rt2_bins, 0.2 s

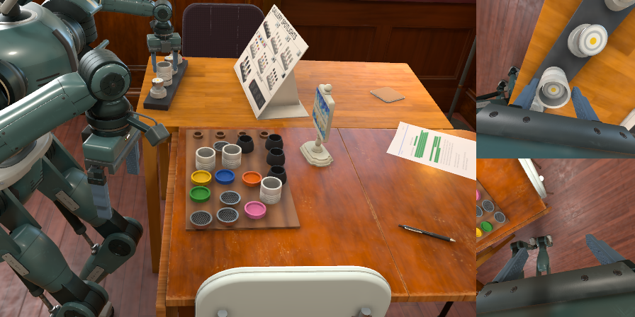R 399 -331 319, 1 0 -100, 0 -100 0, 110. L 156 606 89, -1 1 -100, 88 47 0, 62. Base. Camera 693 -911 838, -13 80 -58, 98 20 5

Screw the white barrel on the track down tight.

0 128 128 128 128 128 128 0 128 128 128 127 128 212 113 128 128 128
